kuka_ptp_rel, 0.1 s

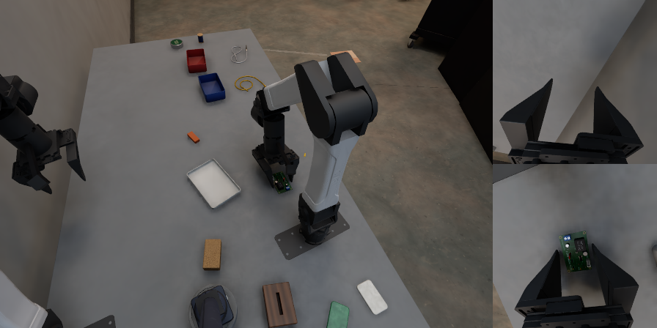R joints -2 9 126 61 89 2, 227 -303 14, -27 3 -96, 8 100 1, 58. L joints 11 24 74 82 87 12, 386 218 131, 0 -5 -100, -1 100 -5, 75. Camera -93 -32 637, 54 -26 -80, -43 -90 0

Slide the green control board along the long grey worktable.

R: PTP_REL {A1 0.16, A2 -0.02, A3 0.04, A4 -0.05, A5 0.26, A6 0.17}
R: GRIP(49.3)
